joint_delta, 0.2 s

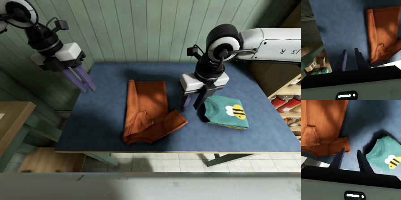R joints 100 43 -101 118 -85 83 62, 388 -156 86, -1 0 -100, 20 -98 0, 47. L joints 111 57 -109 104 -72 79 44, 450 246 132, 0 -18 -98, -1 -98 18, 31. Torso joints 320. Base. Head 0 54. Camera 143 0 479, 58 0 -81, 0 -100 0

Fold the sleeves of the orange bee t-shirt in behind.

R488478497491489491499500 B500500500
